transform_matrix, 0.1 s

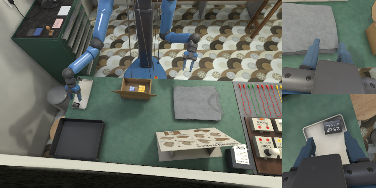R 706 -460 74, 43 -5 -90, -13 -99 0, 64. L 451 373 183, 84 -14 -52, -17 -99 0, 40. Base. Camera 1117 158 1088, -43 -10 -90, -11 99 -6
right matrix: 0.891 -0.132 0.434 0.706 -0.120 -0.991 -0.054 -0.460 0.437 -0.005 -0.899 0.074; gripper: 0.064
left matrix: 0.514 -0.170 0.841 0.451 -0.089 -0.985 -0.145 0.373 0.853 0.000 -0.522 0.183; gripper: 0.040
base: 0.000 0.000 0.000

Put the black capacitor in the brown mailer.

right matrix: 0.889 -0.132 0.438 0.708 -0.119 -0.991 -0.057 -0.457 0.442 -0.001 -0.897 0.072
